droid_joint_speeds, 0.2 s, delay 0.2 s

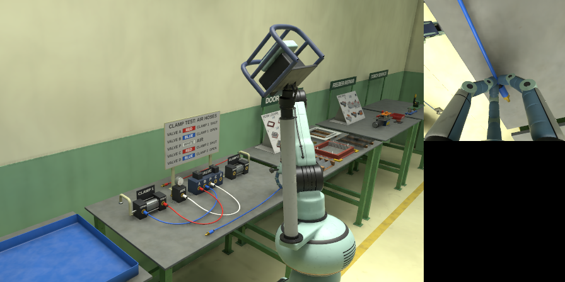R joints 47 29 118 14 27 -6, 271 -319 40, 1 -1 -100, 61 -79 1, 1, tips 0 -2 146, 11 9 145, -7 3 142. Torso joints 254. Base. Camera -696 1291 932, 65 -68 -32, -72 -70 3

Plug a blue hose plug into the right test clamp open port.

[-0.10, 0.01, -0.31, -0.12, 0.25, -0.47, 1.00, 0.000, -0.046, 0.033, 0.055, 0.031, 0.049, -0.053, 0.032, 0.045, 0.000, 0.000, 0.000, 0.00]
